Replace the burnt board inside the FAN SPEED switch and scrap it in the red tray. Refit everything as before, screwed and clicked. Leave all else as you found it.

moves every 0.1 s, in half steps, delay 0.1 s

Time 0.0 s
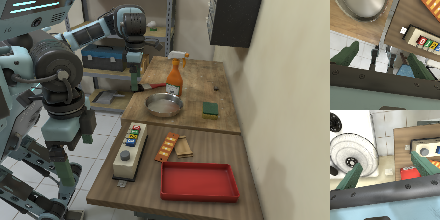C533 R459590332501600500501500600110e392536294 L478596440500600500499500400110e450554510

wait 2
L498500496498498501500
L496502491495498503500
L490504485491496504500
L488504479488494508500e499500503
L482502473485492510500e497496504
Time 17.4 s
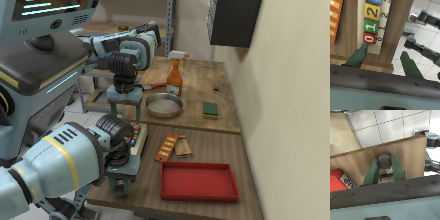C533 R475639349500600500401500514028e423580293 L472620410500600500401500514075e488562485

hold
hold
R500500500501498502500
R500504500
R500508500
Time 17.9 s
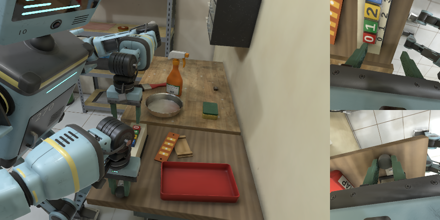C533 R475639349499600500401499513028e423580293 L472620410500600500401500514075e488562485

R500510500
R500510500
R500500500
hold
hold
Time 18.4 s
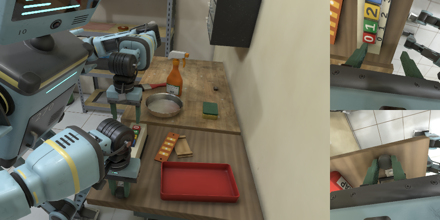C533 R475640349500600500401500513028e423581293 L472620410500600500401500514075e488562485

hold
hold
hold
R500500500500500500516
hold
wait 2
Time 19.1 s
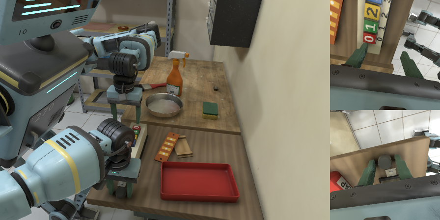C533 R475640349499600500401499513044e423581293 L472620410500600500401500514075e488562485

R500498500
R500488500 L504498489
R500474500 L507496474
R498452492 L514494455
R498436483500500500487 L518490440
R497434470 L520488430
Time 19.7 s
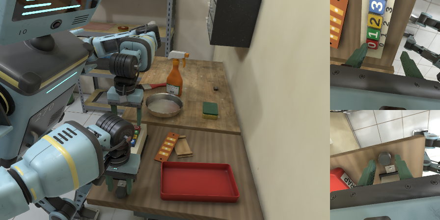C533 R475632348500600500401500513044e421577292 L475619403500600500401500514075e487563477

R495440458 L520488430
R494454461 L516492446
R496470473 L511494463e491496467
R498486487 L507498483e495496485
Le498496496
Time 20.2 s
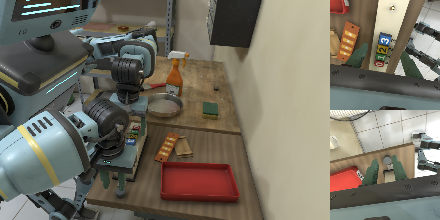C533 R474619339500600500401500513031e416574289 L479616389500600500401500514075e485562465

L500500500
hold
L500502500
L500516500
L501536502
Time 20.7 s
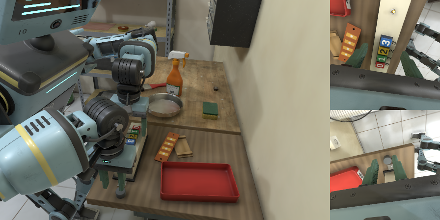C533 R474619339500600500401500513031e416574289 L479617389500600500401500514075e485562465

L501556502
L501566502
L501562502
L500548500e504520503
L500528500e501510497
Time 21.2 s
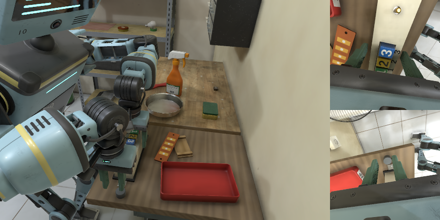C533 R474619339500600500401500513031e416574289 L479632389500600500401500514075e487571465

L500512500e501504502
Re497496499
L500500500
L500500500500500500474
hold
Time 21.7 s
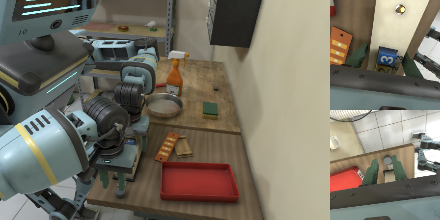C533 R474619339500600500401500513031e416573289 L479635389500600500401500514074e487571465

hold
hold
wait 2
L500490500
L500482500
L500472500
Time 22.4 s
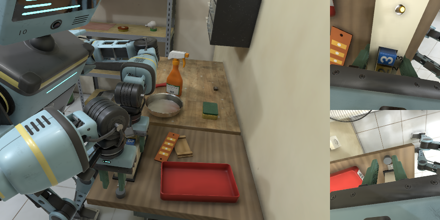C533 R474619339500600500401500513031e416573289 L479635389500600500401500514058e487571465

L500470500
L500472500
L500460500
L500436500
L498420505e492458506
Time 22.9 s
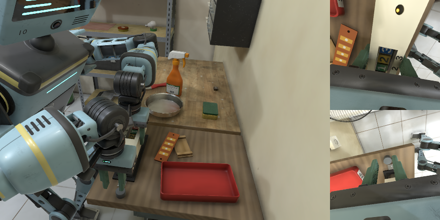C533 R474619339500600500401500513031e416573289 L479622389500600500401500514058e486566466

L496426520e494458521
L495446540e500468542
L491472569e507480565
L487490593e511492590
L488498604e509502600
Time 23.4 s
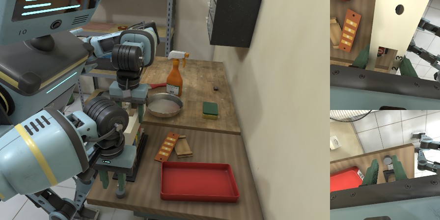C533 R474619339500600500401500513031e416573289 L477610403501600500401501514058e486558480

L487500606e503506603
L485500607e495504605
L486500609e487504606
L486502609e479506608
L487502606
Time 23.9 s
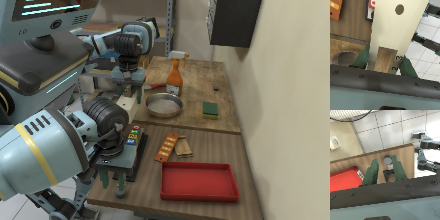C533 R474619339500600500401500513031e416573289 L473610433500600499401501514058e484559509

L488506599
L489512588
L492538562
L496564533
L500584513e500540518
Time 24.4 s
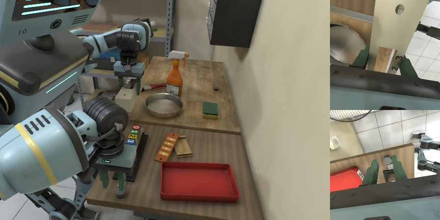C533 R474619339500600500401500513031e416573289 L470618452500600500401500514058e477567529

L500590504e504540505
L500574500
L500550500
L500524500
hold
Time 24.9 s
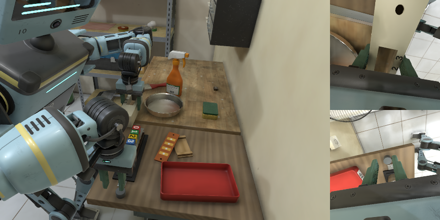C533 R474619339500600500401500513031e416573289 L470635453500600500401500514058e478575529

hold
hold
L500504500
L500508500
L499508498
L501508497
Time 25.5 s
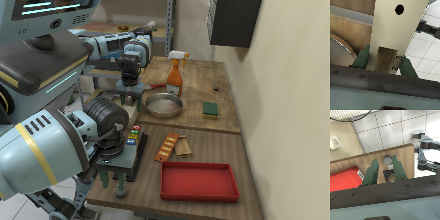C533 R474619339500600500401500513031e416573289 L470636453500600500401500514058e478576529

L502510499
L500510500
L500500500
hold
hold
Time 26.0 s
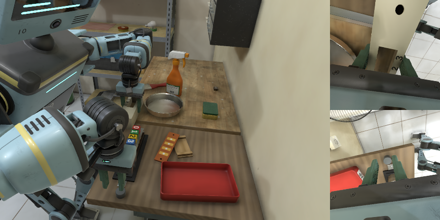C533 R474619339500600500401500513031e416573289 L470637453500600500401500514058e478577529

hold
hold
hold
L498500501500500500516
hold
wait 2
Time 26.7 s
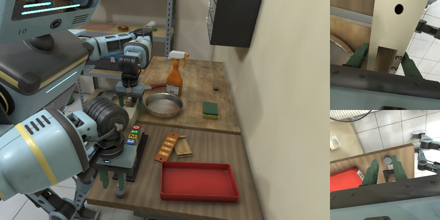C533 R474619339500600500401500513031e416573289 L470637453500600500401500514074e478577529

L502496499
L500482500
L500462500
L500438500
L501422497
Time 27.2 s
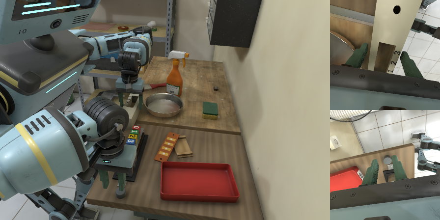C533 R474619339500600500401500513031e416573289 L470629453500600500401500514074e478573529

L503426488
L506442471500500500464e510464471
L511468446e523472447
L518488422e532482420
L520498408e534490410
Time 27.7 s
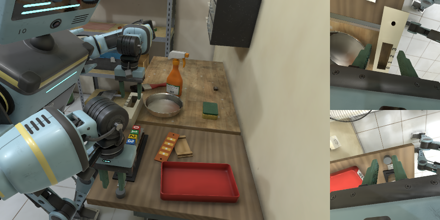C533 R474619339500600500401500513031e416573289 L472616444500600500401500513052e480565523

L522502403e529492404
L522504403e523496405
L520504404e515496404
L519502406
L519502415
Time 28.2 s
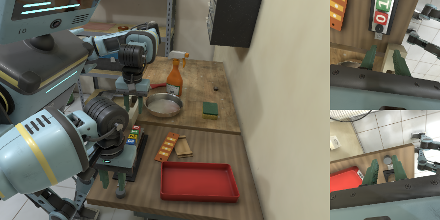C533 R474619339500600500401500513031e416573289 L479616415500600500401500513038e488563491

L515502435
L510502457
L505500482
L501500497
hold
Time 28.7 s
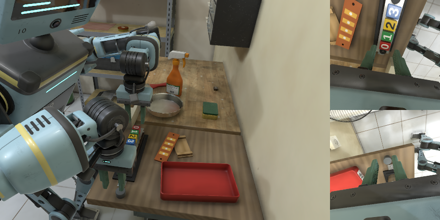C533 R474619339500600500401500513031e416573289 L481617405500600500401500514038e488564481

L500500500
L500502500
L500512500
L500524500
L500536500
L502544499e504520498
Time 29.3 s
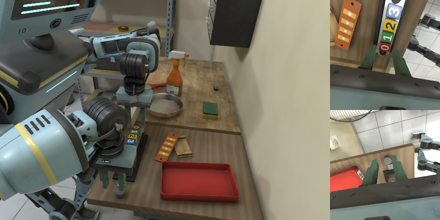C533 R474619339500600500401500513031e416573289 L481619405500600500401500514038e488566481

L500538500e503514501
L499526498e502510499
L500514500
L500506500
L500502500
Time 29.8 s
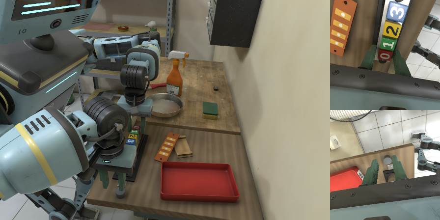C533 R474619339500600500401500513031e416573289 L481628405500600500401500514038e489569481

L500502500500500500485
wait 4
L500500500500500500496
hold
hold
L500482500
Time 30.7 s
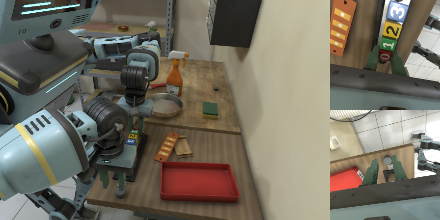C533 R474619339500600500401500513031e416573289 L481628405500600500401500514026e489570481

L500462500
L500438500
L504424500
L518432505e492464506
L538452510e494472510
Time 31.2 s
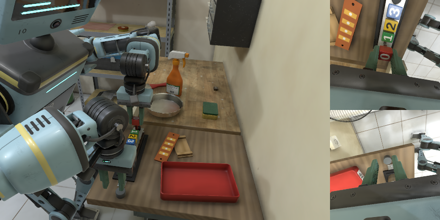C533 R474619339500600500401500513031e416573289 L482616405500600500401501513026e488564481

L566474517
L586490521
L596500524
L598500524500500500500
L598500524e502506499
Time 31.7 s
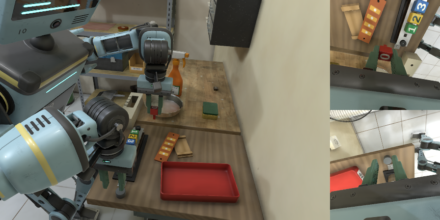C533 R474619339500600500401500513031e416573289 L500609410500600500401500514026e488562485

L598500524e500504496
L599498525e500504487
L598502524e499504476
L590508521
L575516517
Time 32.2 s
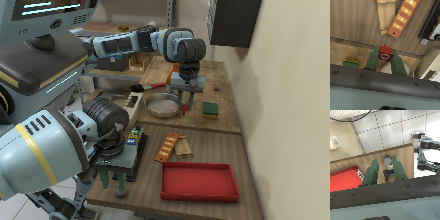C533 R474619339500600500401500513031e416573289 L530609418499600500401499513026e488565480

L550540511499500498500
L529564504
L512582501
L504586500
L500570500e503530507
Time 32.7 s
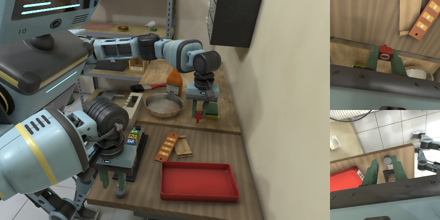C533 R474619339500600500401500513031e416573289 L540625420500600500401500514026e490575478

L499546498
L499520498
hold
L500500500
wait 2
L500504500
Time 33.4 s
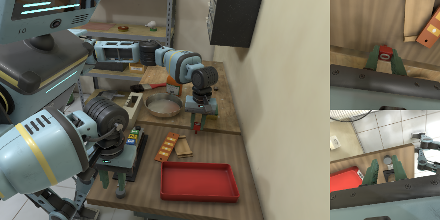C533 R474619339500600500401500513031e416573289 L540633420500600500401500514026e490577479

L498508501
L500510500
L500510500
L500510500
L500510500
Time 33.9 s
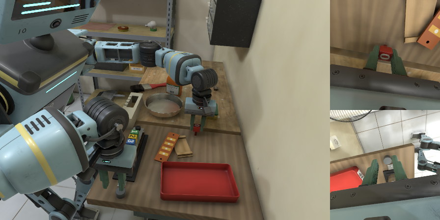C533 R474619339500600500401500513031e416573289 L539635420500600500401500514026e490579479

L500500500
hold
hold
hold
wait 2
L500500500500500500512
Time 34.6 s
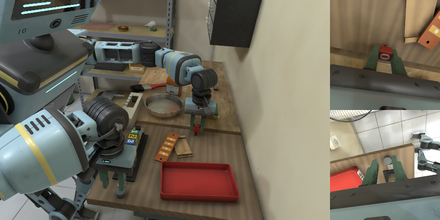C533 R474619339500600500401500513031e416573289 L539635420500600500401500514026e490579479

hold
hold
hold
L500496500
L500480500
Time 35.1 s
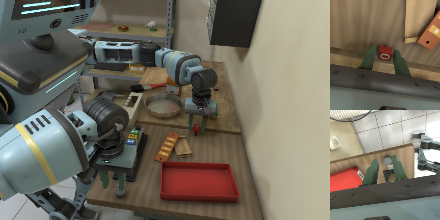C533 R474619339500600500401500513031e416573289 L539635420500600500401500514038e490579479

L500458500
L497432499
L493420495
L476432487
L455456475e498472505
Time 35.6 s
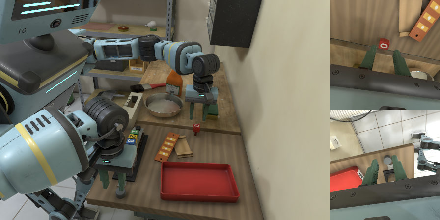C533 R474619339500600500401500513031e416573289 L537619419500600500401500513038e489571479

L432480464e497482508
L415496452e499492503
L407504450e499496494
L406502448e497490488
L404504449
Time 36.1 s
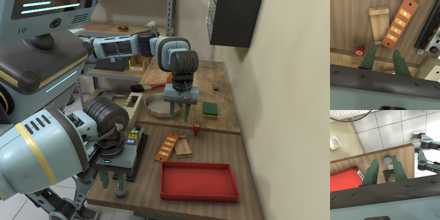C533 R474619339499600500401499513031e416573289 L515617406500600500401500513038e488567478

L404500449
L406502448
L406504448
L409502451
L416502454e487488455
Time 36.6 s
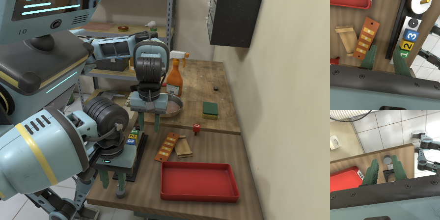C533 R474619339500600500401500513031e416573289 L489617391500600500401500513038e487567468

L434502465e488488461
L458502478
L481500489
hold
hold
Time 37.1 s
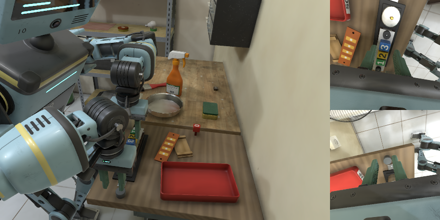C533 R474619339500600500401500513031e416573289 L479617386500600499401500513038e485565462

L501502502
L501510502
L501520502
L500534500
L500542500
L501536502
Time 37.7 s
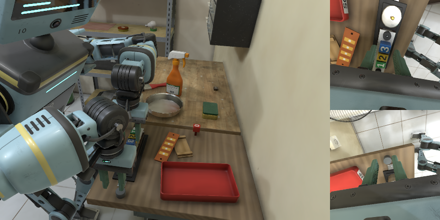C533 R474619339500600500401500513031e416573289 L479621386500600499401500514038e485568463

L501526502
L500516500
L500508500502500499500
hold
L500500500500500500500
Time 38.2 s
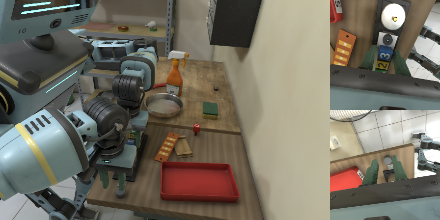C533 R474619339500600500401500513031e416573289 L479628386500600500401500514038e486571463

L502500499500500500484
hold
L500500500
hold
hold
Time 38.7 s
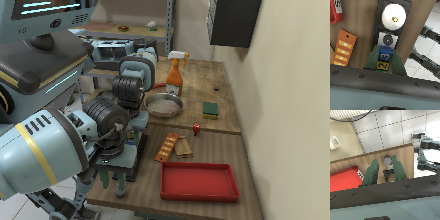C533 R474619339500600500401500513031e416573289 L479628386500600500401500514026e486571462

hold
L500482500
L500460500
L500436500e493462499
L504422503e492458502
L521432507e495466507
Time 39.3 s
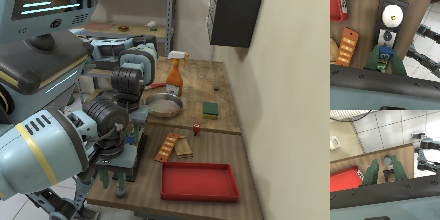C533 R474619339500600500401500513031e416573289 L479618386500600500401500513026e485564463

L543452515e499478516
L567476523e505496524
L587492529e507502528
L598500532
L599500534
